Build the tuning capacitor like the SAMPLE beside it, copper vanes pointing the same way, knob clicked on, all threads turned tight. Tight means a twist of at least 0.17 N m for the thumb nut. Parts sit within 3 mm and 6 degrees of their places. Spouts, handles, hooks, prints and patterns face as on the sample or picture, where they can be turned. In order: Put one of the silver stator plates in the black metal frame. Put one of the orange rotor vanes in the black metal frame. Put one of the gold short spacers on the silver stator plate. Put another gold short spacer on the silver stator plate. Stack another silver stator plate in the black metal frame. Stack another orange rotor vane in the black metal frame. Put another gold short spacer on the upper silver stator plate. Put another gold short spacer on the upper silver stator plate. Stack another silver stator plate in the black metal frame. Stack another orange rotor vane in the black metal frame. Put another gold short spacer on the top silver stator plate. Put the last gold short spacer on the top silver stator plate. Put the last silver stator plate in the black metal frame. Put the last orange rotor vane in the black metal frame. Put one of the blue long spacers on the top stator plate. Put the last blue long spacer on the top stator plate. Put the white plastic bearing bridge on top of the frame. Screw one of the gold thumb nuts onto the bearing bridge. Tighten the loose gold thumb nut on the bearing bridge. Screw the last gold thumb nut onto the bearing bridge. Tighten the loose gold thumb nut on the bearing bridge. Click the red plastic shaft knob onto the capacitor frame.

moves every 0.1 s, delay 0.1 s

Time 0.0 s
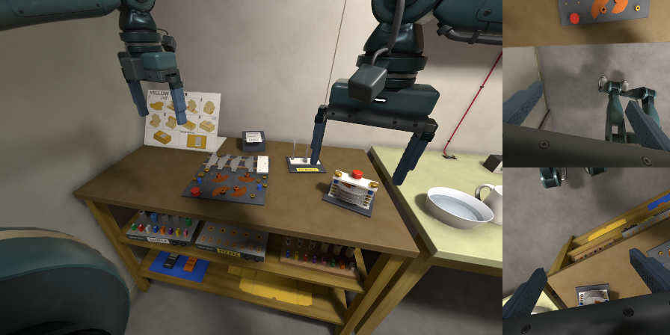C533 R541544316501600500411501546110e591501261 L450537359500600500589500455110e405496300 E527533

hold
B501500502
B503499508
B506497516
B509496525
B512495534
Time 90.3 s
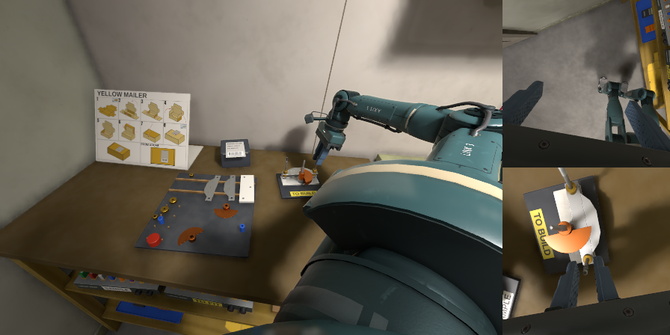C536 R557602396480598499495500600021e593544325 L358542216500600500567500574110e403500157 E452537

R456484487500492500500
R449497485500485500500
R446505484500478500500
R446508483500473500500
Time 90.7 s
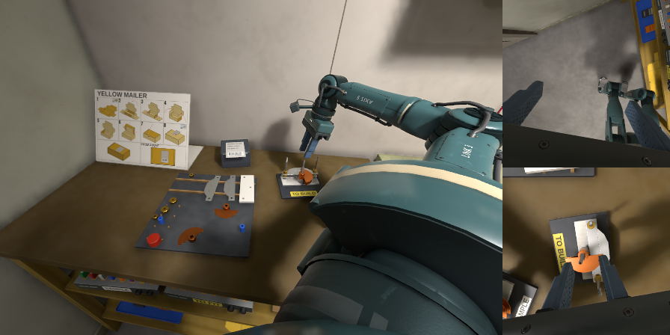C536 R539596391480598496479500598034e589545330 L358542216500600500567500574110e403501157 E452537

R446509483499472500500
R447510484499471500500
R447511484500471500500
R447511484500471500500
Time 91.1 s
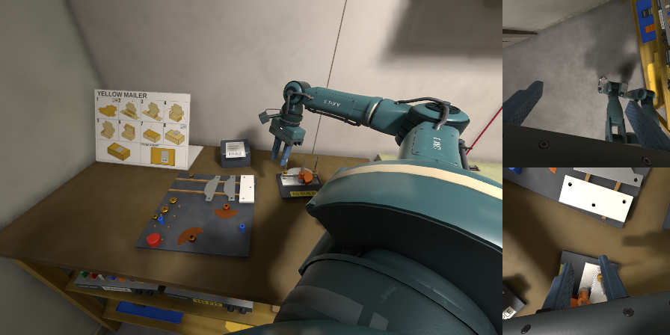C536 R516600384484598488441501581034e578546340 L358542216500600500567500574110e403501157 E452537

R447510484500471500500
R447510484500471500500
R447511484500472500500e458503518
R447513484500472501500e452502517
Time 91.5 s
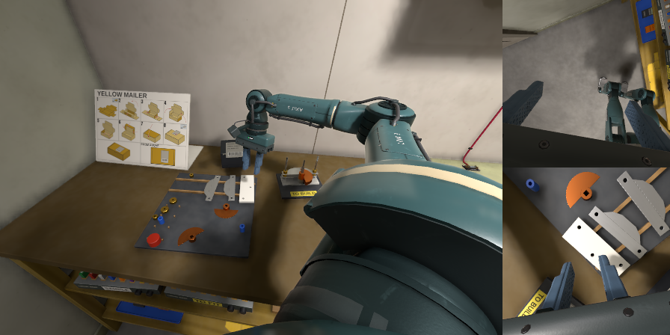C536 R493605377491598482413501549034e561548349 L358542216500600500567500574110e403501157 E452537

R447514485500475501500
R450517485500478500500
R457519486500486500500
R465519489500493500500
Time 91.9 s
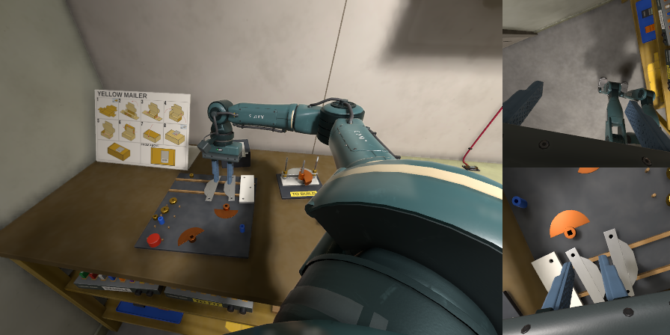C536 R472612371498598480401501516034e541551353 L358542216500600500567500574110e403501157 E452537

R478517493500497500500
R490513497501499501500
R497508500
hold
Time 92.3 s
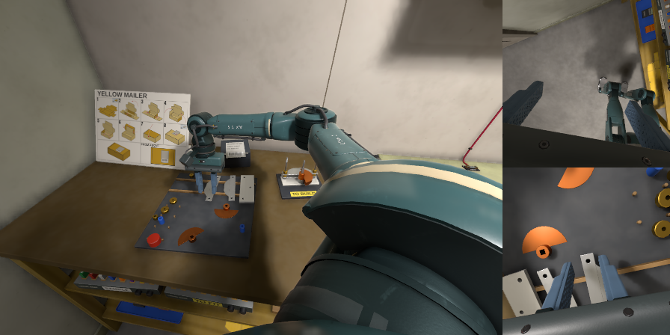C536 R464618369498598480401501512034e535554353 L358542216500600500567500574110e403501157 E452537

hold
hold
R500504500
R500508500
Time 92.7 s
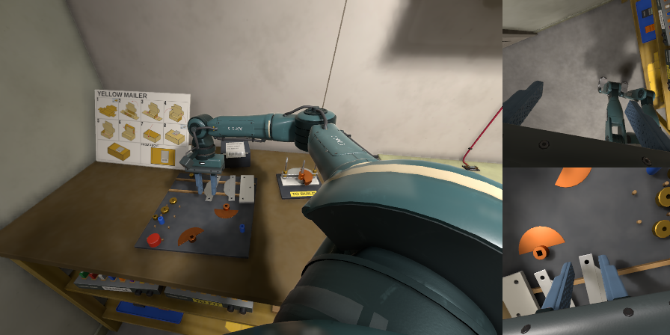C536 R463619369498598481401500512034e535554353 L358542216500600500567500574110e403501157 E452537

R501511499
R501511499
R501512500499500500500
R500511500
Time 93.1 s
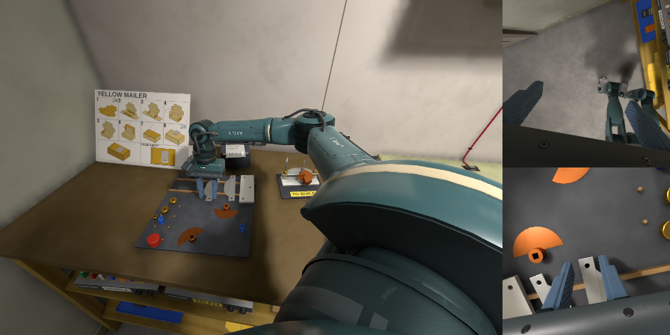C536 R464624368498598480401500512034e535556353 L358542216500600500567500574110e403501157 E452537

R500508500
R500505500
hold
hold
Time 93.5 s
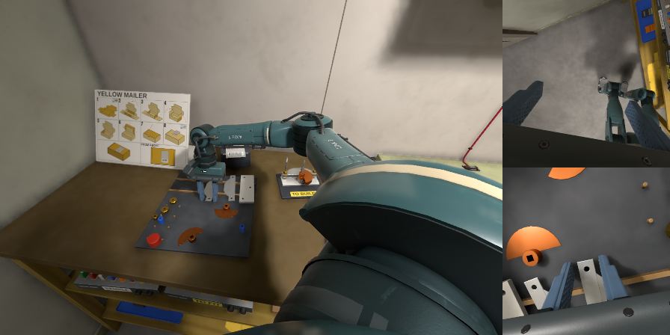C536 R464626368498598480401500512034e534557353 L358542216500600500567500574110e403501157 E452537

R500500500500500500476
hold
hold
hold
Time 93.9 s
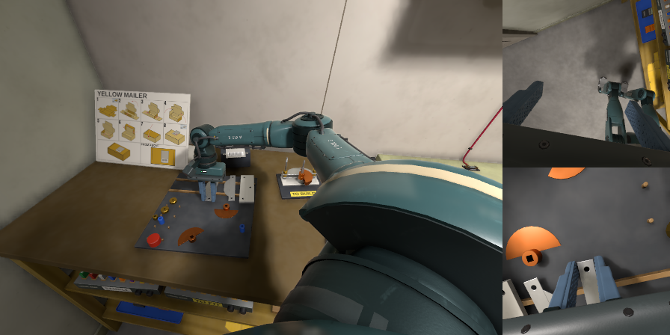C536 R464626368498598480401500512021e534557353 L358542216500600500567500574110e403501157 E452537

hold
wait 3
R500492500
R500483500
R504468501500502500500
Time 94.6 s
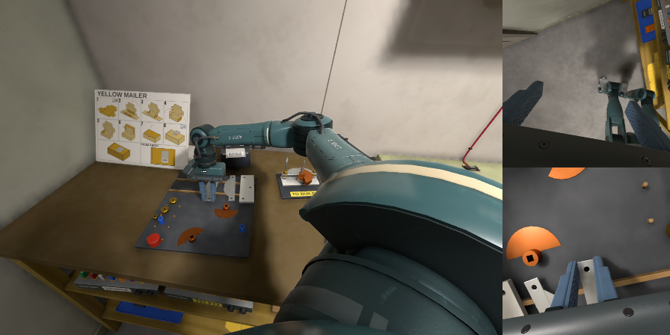C536 R464624368498598480401500512020e535556353 L358542216500600500567500574110e403501157 E452537

R509458503500506500500
R518455508500514500500
R528460512500522500500
R537469515499528500500
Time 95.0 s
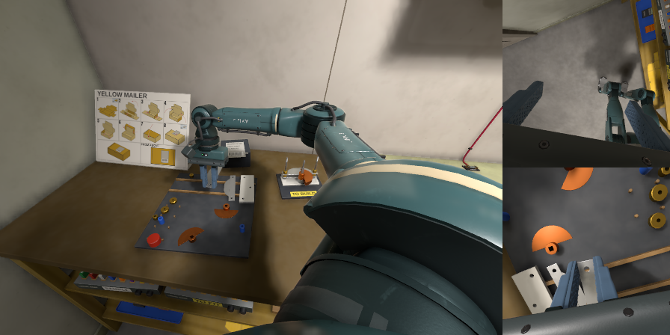C536 R469607371495598481404500526020e544549353 L358542216500600500567500574110e403501157 E452537

R541477516499530500500
R544485518500531499500
R545490519500532499500
R547494519500532500500
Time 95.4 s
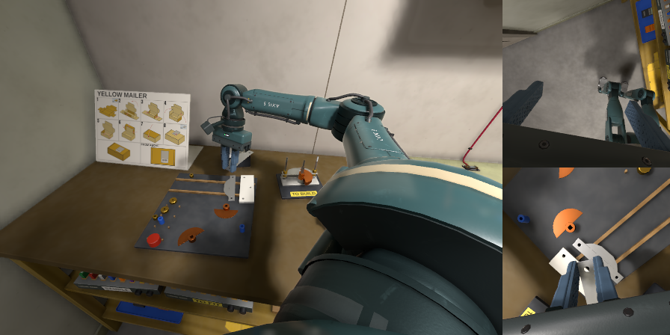C536 R486598378487598484424500565020e562547348 L358542216500600500567500574110e403501157 E452537

R547496519500532500500
R546497519500532500500
R546497519500531499500
R548499520500529499500
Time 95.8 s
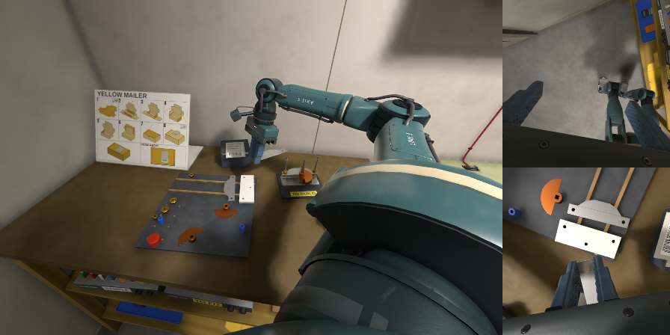C536 R506597386481598492462500593020e576546341 L358542216500600500567500574110e403501157 E452537

R547501520500525500500
R543504518500518500500
R534506514501509500500
R523508509501503499500
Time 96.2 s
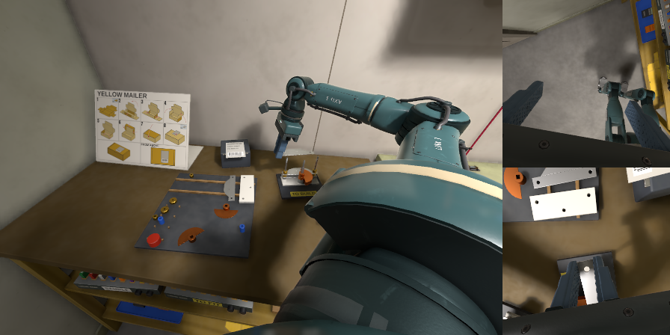C536 R525597393479598498494500600020e584545334 L358542216500600500567500574110e403501157 E452537

R512509505500501499500
R504506502
hold
hold
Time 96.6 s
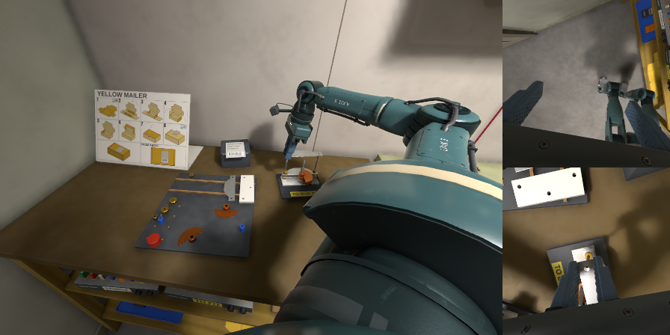C536 R530600395480598499495500600020e585545334 L358542216500600500567500574110e403501157 E452537

hold
R500500500
R500501500500499501500
R500502500500498501500
R500504500
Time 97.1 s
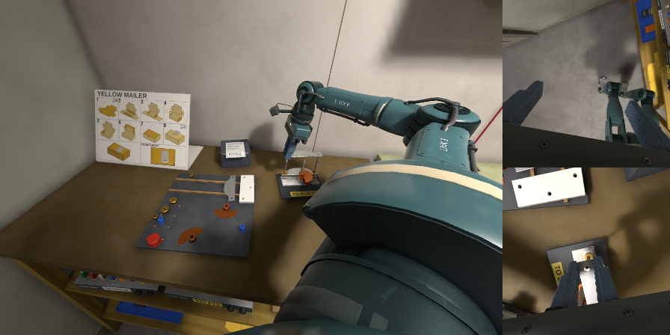C536 R530601395479598499494500600020e585545334 L358542216500600500567500574110e403501157 E452537

R500505500
R500506500
R500506500
R500506500
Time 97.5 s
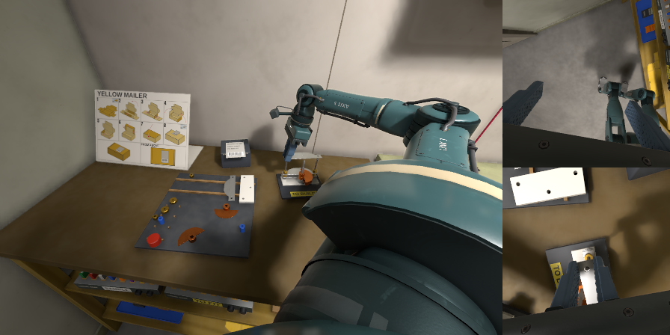C536 R530603395479598499494500600020e585545334 L358542216500600500567500574110e403501157 E452537

R500506500
R500506500
R500506500
R500506500
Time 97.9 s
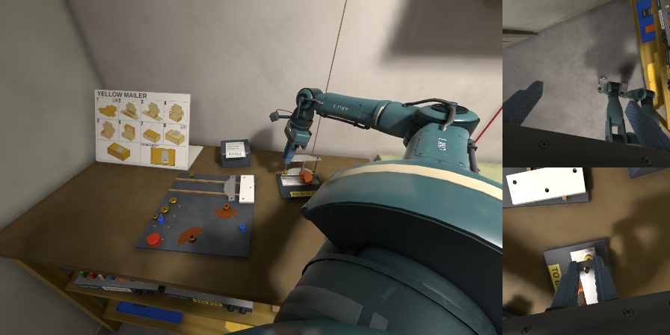C536 R530605395479598499493500600020e585545334 L358542216500600500567500574110e403501157 E452537

R500506500
R500505501
R500504501
hold
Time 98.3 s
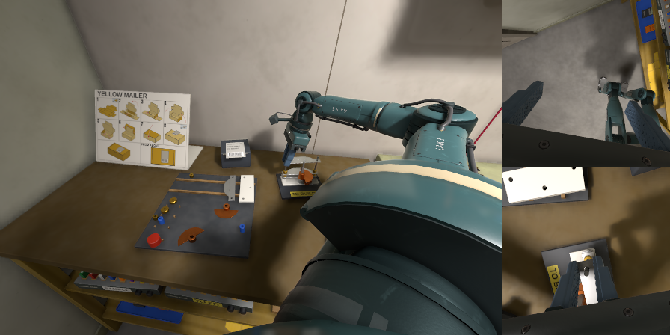C536 R530607395480598499494500600020e584545334 L358542216500600500567500574110e403501157 E452537

hold
hold
R500505500
R500510500
R500514500
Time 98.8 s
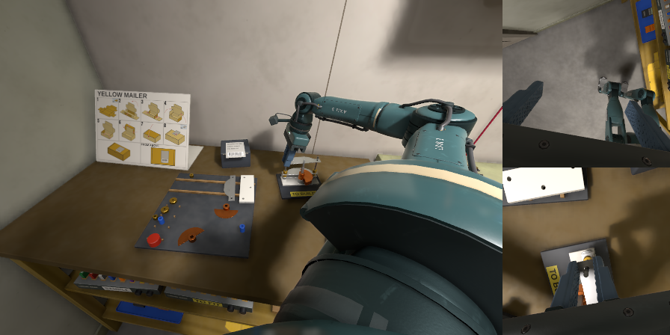C536 R530609395480598499494500600020e584545335 L358542216500600500567500574110e403501157 E452537

R499515500
R500513500500500501500
R500511500
R500509500
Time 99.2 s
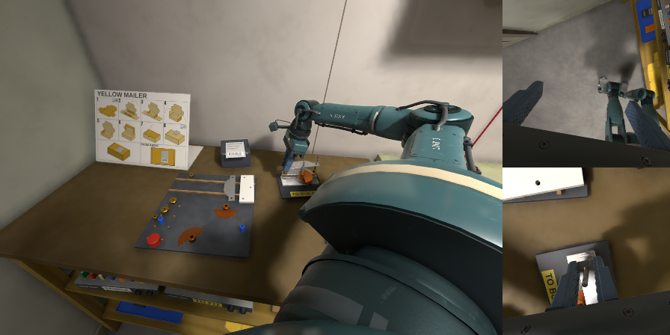C536 R530614395479598499494500600020e584546335 L358542216500600500567500574110e403501157 E452537

R499507500
hold
hold
hold
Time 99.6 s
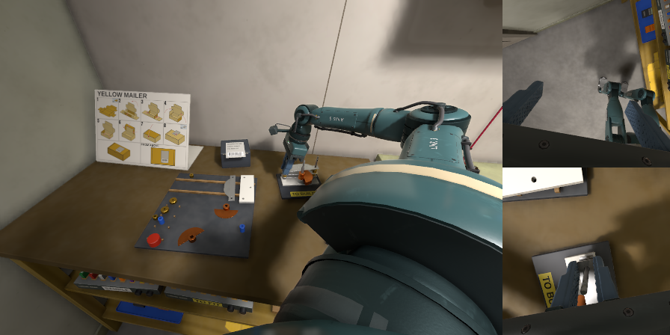C536 R530617395479598499494500600020e584546335 L358542216500600500567500574110e403501157 E452537

R500501500500500500510
R500499500500500500507
R500492500
R500482500
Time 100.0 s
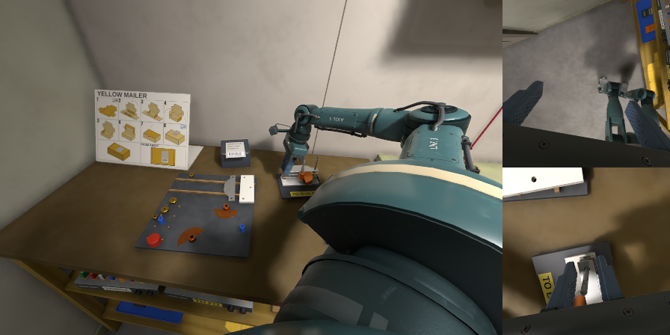C536 R530616395479598499493500600027e584546335 L358542216500600500567500574110e403501157 E452537

R500468500
R498457498
R488459489
R476470479500500500506
